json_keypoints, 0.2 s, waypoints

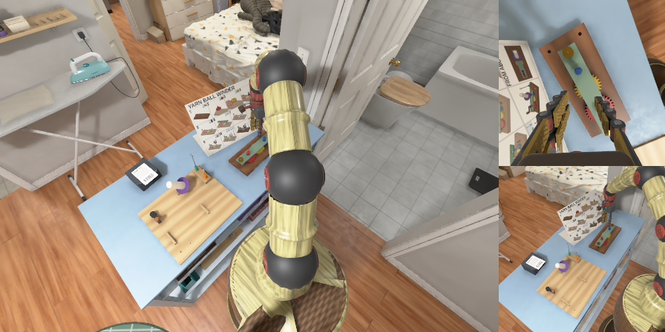R 559 -417 162, 0 0 -100, -93 36 0, 45. Base. Camera 30 137 967, 41 -38 -83, -68 -73 0
{"arm": {"points": [558.9, -416.6, 281.9, 589.6, -428.9, 162.0, 528.7, -405.5, 161.8]}, "base": [0.0, 0.0, 0.000]}

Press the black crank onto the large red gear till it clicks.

{"arm": {"points": [564.4, -309.1, 284.7, 596.6, -310.2, 164.5, 531.4, -306.3, 164.8]}, "base": [0.5, -0.6, 0.000]}
